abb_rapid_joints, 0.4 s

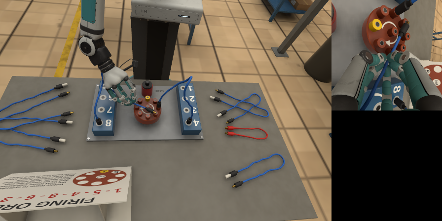R joints 30 43 118 77 45 -66, 545 -75 905, 41 56 -72, 83 -56 4, 12, tips 0 -14 147, 13 -4 147, 7 10 147, -9 12 147, -12 -4 147. Torso joints 755. Base. Camera 988 10 1537, -54 9 -84, -2 99 12
MoveAbsJ [29.5,42.6,118.3,77.3,45.1,-66.4], vmax, fine, tool0;
g_MoveTo 12.2;
Set_thumb [0.0,-14.4,146.6];
Set_index [13.1,-4.3,146.9];
Set_middle [7.4,10.2,147.1];
Set_ring [-8.9,12.4,147.3];
Set_little [-12.4,-4.0,147.2];
Set_torso [755.0];
Set_base [0.0,0.0,0.0];

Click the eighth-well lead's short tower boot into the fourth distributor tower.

g_MoveTo 0.0;
Set_thumb [0.0,-6.3,146.6];
Set_index [4.1,-1.5,148.4];
Set_middle [1.6,2.7,148.9];
Set_ring [-4.5,6.7,146.9];
Set_little [-3.7,-1.2,148.8];
Set_base [0.0,-0.1,0.0];
